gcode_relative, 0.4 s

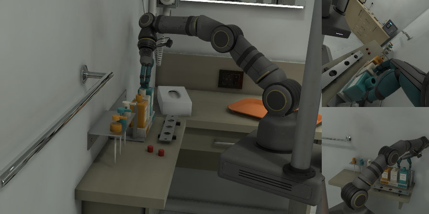R 529 61 152, 0 0 -100, -43 90 0, 57, tips 13 4 104, 18 74 106, 4 74 105. Base. Camera -360 1397 571, 50 -81 -30, -84 -54 5

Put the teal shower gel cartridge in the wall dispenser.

G91 G1 X0.2 Y0.5 Z-3.5 A0.0 B0.0 C0.0 S35.9
M100 (thumb) -0.6 12.5 0.0
M100 (index) 0.0 -11.1 0.0
M100 (middle) 0.0 -12.4 0.0
